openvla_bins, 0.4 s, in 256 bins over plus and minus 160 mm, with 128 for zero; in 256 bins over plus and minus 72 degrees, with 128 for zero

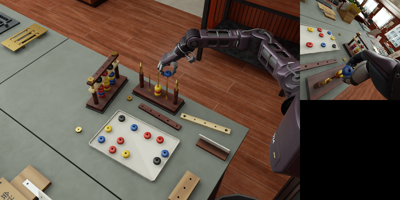R 80 -120 1249, 1 66 75, -100 0 2, 28, tips 13 18 105, 20 59 105, 6 59 106, -8 34 50, -18 34 46. Base. Camera 1061, -1 -66 -75

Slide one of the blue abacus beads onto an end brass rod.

129 136 136 128 128 128 38 128 132 127 127 126 128 127 126 127 127 129 127 128 129 127 128 128 128
